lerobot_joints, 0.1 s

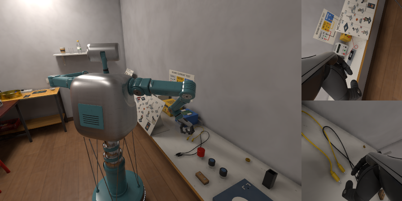R joints 37 94 -81 122 42 -85 142, 196 -547 51, -22 -2 -98, -13 -99 5, 8, tips 18 30 107, 18 63 108, 6 44 74. L joints 94 88 -88 105 115 -55 -70, 458 401 254, 32 10 -94, -29 96 0, 9, tips 18 -30 106, 18 -64 108, 6 -44 74. Torso joints 307. Base. Camera -767 -606 698, 88 31 -36, 32 -95 -4
{"right_j1.pos": 37.3, "right_j2.pos": 93.7, "right_j3.pos": -80.9, "right_j4.pos": 121.8, "right_j5.pos": 42.5, "right_j6.pos": -84.9, "right_j7.pos": 141.7, "right_grip.pos": 9, "right_thumb_x.pos": 17.6, "right_thumb_y.pos": 30.2, "right_thumb_z.pos": 106.6, "right_index_x.pos": 17.8, "right_index_y.pos": 63.4, "right_index_z.pos": 107.6, "right_middle_x.pos": 6.4, "right_middle_y.pos": 43.7, "right_middle_z.pos": 73.8, "left_j1.pos": 94.2, "left_j2.pos": 88.1, "left_j3.pos": -87.7, "left_j4.pos": 105.3, "left_j5.pos": 114.7, "left_j6.pos": -55.1, "left_j7.pos": -70.4, "left_grip.pos": 9, "left_thumb_x.pos": 17.8, "left_thumb_y.pos": -29.9, "left_thumb_z.pos": 106.0, "left_index_x.pos": 17.8, "left_index_y.pos": -63.6, "left_index_z.pos": 108.2, "left_middle_x.pos": 6.2, "left_middle_y.pos": -43.6, "left_middle_z.pos": 73.9, "t1.pos": 307.4, "forward.pos": 0.0, "left.pos": 0.0, "turn_left.pos": 0.0}

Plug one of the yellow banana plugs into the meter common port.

{"right_j1.pos": 35.0, "right_j2.pos": 90.3, "right_j3.pos": -82.8, "right_j4.pos": 116.7, "right_j5.pos": 40.8, "right_j6.pos": -81.6, "right_j7.pos": 144.3, "right_grip.pos": 9, "right_thumb_x.pos": 17.7, "right_thumb_y.pos": 30.8, "right_thumb_z.pos": 106.2, "right_index_x.pos": 17.7, "right_index_y.pos": 63.1, "right_index_z.pos": 107.6, "right_middle_x.pos": 6.4, "right_middle_y.pos": 43.9, "right_middle_z.pos": 73.8, "left_j1.pos": 94.3, "left_j2.pos": 88.1, "left_j3.pos": -87.7, "left_j4.pos": 105.3, "left_j5.pos": 114.7, "left_j6.pos": -55.1, "left_j7.pos": -70.4, "left_grip.pos": 9, "left_thumb_x.pos": 17.9, "left_thumb_y.pos": -29.7, "left_thumb_z.pos": 106.0, "left_index_x.pos": 17.7, "left_index_y.pos": -63.5, "left_index_z.pos": 108.2, "left_middle_x.pos": 6.7, "left_middle_y.pos": -44.0, "left_middle_z.pos": 73.7, "t1.pos": 307.3, "forward.pos": 0.0, "left.pos": 0.1, "turn_left.pos": 0.0}
